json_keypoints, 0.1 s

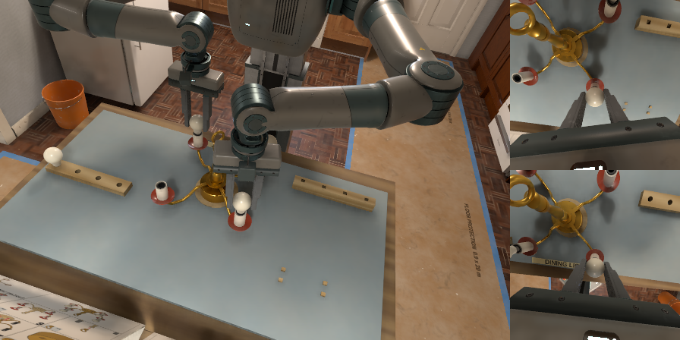R 440 -98 136, 0 0 -100, 0 -100 0, 42. L 650 104 136, 0 0 -100, -30 95 0, 42. Base. Camera 1111 212 757, -67 -13 -73, -30 95 10
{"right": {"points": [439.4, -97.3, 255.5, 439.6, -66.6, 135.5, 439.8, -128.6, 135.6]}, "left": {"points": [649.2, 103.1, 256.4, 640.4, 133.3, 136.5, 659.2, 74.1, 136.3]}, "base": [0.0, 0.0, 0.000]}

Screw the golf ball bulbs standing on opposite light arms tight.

{"right": {"points": [439.8, -97.4, 255.7, 454.9, -75.3, 135.6, 424.8, -120.3, 135.8]}, "left": {"points": [648.3, 103.6, 256.6, 656.6, 129.8, 136.7, 641.3, 77.8, 136.5]}}
